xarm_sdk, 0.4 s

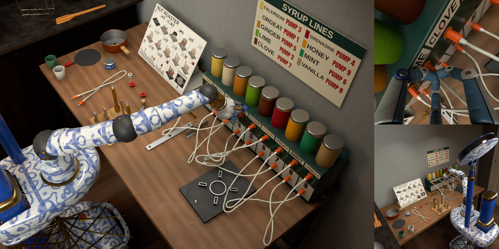R 755 -274 164, 56 -8 -82, -83 -8 -56, 1, tips 0 -6 129, 8 3 135, -9 3 135. Base. Camera -16 -992 1324, 38 53 -76, 81 -59 0
arm.set_servo_cartesian([754.7, -273.7, 164.2, -145.8, -6.5, -89.1])
arm.set_gripper_position(3)
arm.move_thumb(0.0, -6.3, 129.3)
arm.move_index(8.4, 3.1, 134.8)
arm.move_middle(-9.1, 2.9, 134.5)
base.move(0.0, 0.0, 0.0)

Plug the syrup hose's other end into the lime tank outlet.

arm.set_servo_cartesian([752.9, -273.4, 163.1, -145.9, -6.3, -89.0])
arm.set_gripper_position(1)
arm.move_thumb(0.0, -2.0, 125.5)
arm.move_index(-8.6, -4.7, 118.9)
arm.move_middle(7.9, -4.9, 119.7)
